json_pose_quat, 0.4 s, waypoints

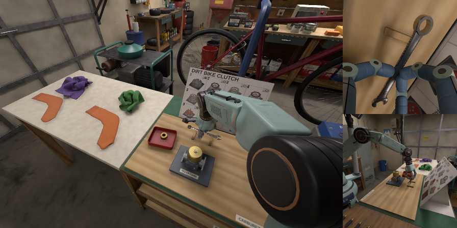R 495 413 66, 24 5 -97, 96 12 25, 6, tips 0 -18 132, 7 5 133, -4 6 133. Base. Camera 41 261 615, 57 45 -69, 62 -78 0
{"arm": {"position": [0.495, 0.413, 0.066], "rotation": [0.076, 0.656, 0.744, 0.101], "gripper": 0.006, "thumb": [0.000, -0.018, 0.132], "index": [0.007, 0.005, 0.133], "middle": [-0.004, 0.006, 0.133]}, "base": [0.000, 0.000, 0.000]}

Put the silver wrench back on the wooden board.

{"arm": {"position": [0.496, 0.412, 0.030], "rotation": [0.071, 0.641, 0.757, 0.106], "gripper": 0.000, "thumb": [0.000, -0.011, 0.129], "index": [-0.001, -0.001, 0.126], "middle": [0.002, -0.002, 0.125]}}
